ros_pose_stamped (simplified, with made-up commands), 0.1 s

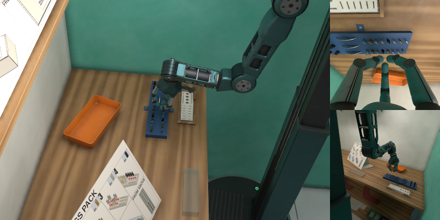R 454 -20 113, 25 4 -97, 36 92 13, 10, tips 0 -13 152, 11 7 153, -11 7 153. Base. Camera 269 1200 1292, 10 -71 -70, -98 -20 6
pose: {position: {x: 0.4536, y: -0.0201, z: 0.1126}, orientation: {x: 0.193, y: 0.973, z: 0.042, w: 0.122}}
gripper: {position: 0.0097}
thumb: {thumb_x: 0.0000, thumb_y: -0.0130, thumb_z: 0.1525}
index: {index_x: 0.0114, index_y: 0.0066, index_z: 0.1527}
middle: {middle_x: -0.0114, middle_y: 0.0066, middle_z: 0.1527}
base: {forward: 0.0000, left: 0.0000, turn_left: 0.000}

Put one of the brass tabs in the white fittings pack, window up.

pose: {position: {x: 0.4506, y: -0.0205, z: 0.1137}, orientation: {x: 0.193, y: 0.972, z: 0.043, w: 0.124}}
gripper: {position: 0.0102}
thumb: {thumb_x: 0.0000, thumb_y: -0.0134, thumb_z: 0.1528}
index: {index_x: 0.0119, index_y: 0.0066, index_z: 0.1525}
middle: {middle_x: -0.0119, middle_y: 0.0065, middle_z: 0.1528}
base: {forward: 0.0118, left: 0.0001, turn_left: 0.007}
